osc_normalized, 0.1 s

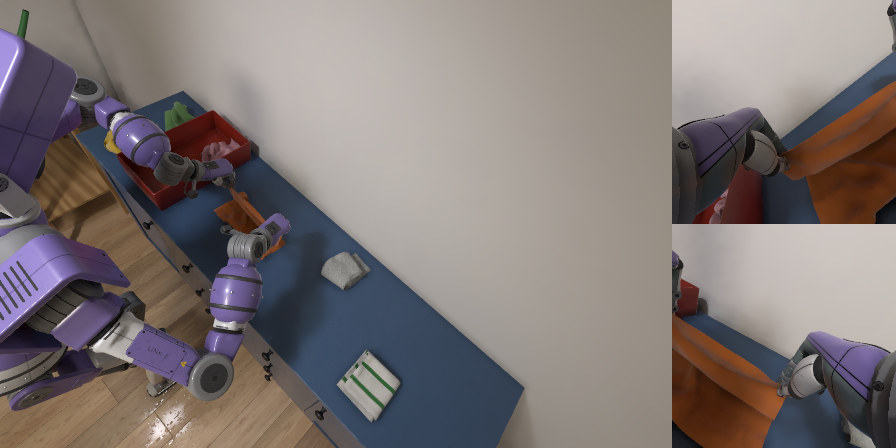R 545 -220 96, 25 20 -95, 96 5 27, 0, tips 11 40 125, 17 50 125, 7 45 63, -10 43 56. L 554 6 98, 27 -4 -96, -95 12 -27, 0, tips 11 -42 124, 17 -51 126, 7 -45 63, -10 -44 56. Base. Camera 180 -614 1000, 49 26 -83, 67 -73 16

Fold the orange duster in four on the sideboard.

[0.052, 0.000, 0.024, 0.000, 0.042, 0.003, 1.00, 0.000, 0.000, 0.000, 0.000, 0.000, 0.000, 0.000, 0.000, 0.000, 0.000, 0.000, 0.000, 0.046, -0.002, 0.020, 0.006, 0.043, 0.000, 1.00, 0.000, 0.000, 0.000, 0.000, 0.000, 0.000, 0.000, 0.000, 0.000, 0.000, 0.000, 0.000, 0.000, 0.000, 0.000]
